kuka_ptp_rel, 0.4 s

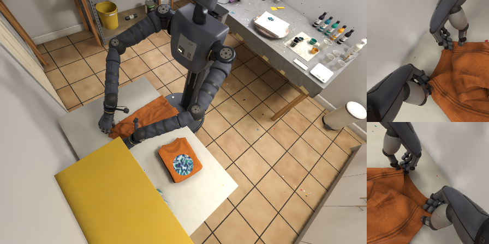R joints 75 16 -105 56 64 -34 38, 693 -66 18, 0 0 -100, 93 36 0, 15, tips 13 28 125, 21 59 126, 4 57 126, -12 60 122, -28 62 109. L joints 69 16 -91 47 82 -35 -4, 705 85 15, 0 0 -100, -82 57 0, 0, tips 17 -48 118, 21 -61 124, 4 -59 124, -12 -59 122, -28 -62 110. Torso joints 705. Base. Camera 803 461 1040, -42 -21 -89, -65 74 13

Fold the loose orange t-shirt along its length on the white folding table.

R: PTP_REL {A1 0.12, A2 0.65, A3 -0.09, A4 1.55, A5 -1.33, A6 -0.31, A7 1.55}
R: GRIP(4.2)
R: SET_thumb({thumb_x 0.2, thumb_y -2.6, thumb_z -0.8})
R: SET_index({index_x 0.0, index_y -6.1, index_z -0.3})
R: SET_middle({middle_x -0.1, middle_y -6.9, middle_z -0.2})
R: SET_ring({ring_x 0.0, ring_y -7.4, ring_z 0.2})
R: SET_little({little_x -0.2, little_y -6.5, little_z 0.1})
L: PTP_REL {A1 0.13, A2 1.08, A3 -0.57, A4 2.27, A5 -1.35, A6 0.18, A7 2.16}
L: SET_thumb({thumb_x 0.8, thumb_y -3.1, thumb_z -1.3})
L: SET_index({index_x -0.4, index_y 2.4, index_z -0.8})
L: SET_middle({middle_x -0.5, middle_y 3.2, middle_z -0.8})
L: SET_ring({ring_x 0.0, ring_y 3.0, ring_z 0.1})
L: SET_little({little_x -0.1, little_y 2.9, little_z 0.0})
